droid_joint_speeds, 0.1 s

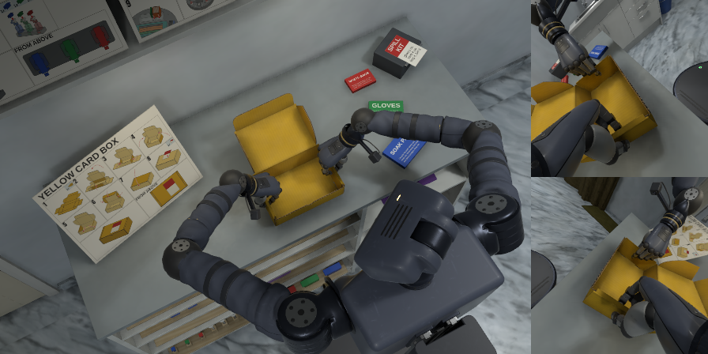R joints 54 35 -76 83 90 -55 -52, 508 -95 901, -1 -4 -100, 4 100 -4, 0, tips 17 40 122, 16 59 123, 7 45 62, -10 43 56, -22 42 51. L joints 74 35 -109 80 -69 41 121, 513 126 890, 0 12 -99, -1 99 12, 2, tips 16 -31 124, 17 -51 125, 6 -45 62, -10 -43 56, -22 -42 51. Torso joints 830. Base. Camera -132 300 2530, 40 -11 -91, -45 -89 -9

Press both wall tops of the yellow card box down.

[-0.20, 0.05, 0.19, -0.11, 0.34, 0.12, -0.51, 1.00, 0.004, -0.021, 0.001, -0.004, 0.023, 0.000, 0.000, 0.000, 0.000, 0.000, 0.000, 0.000, 0.000, 0.000, 0.000, -0.37, 0.20, 0.43, -0.11, 0.49, -0.03, -0.70, 1.00, 0.001, 0.019, 0.013, 0.000, 0.000, 0.000, 0.000, 0.000, 0.000, 0.000, 0.000, 0.000, 0.000, 0.000, 0.000, 0.000, 0.000, 0.000, 0.00]
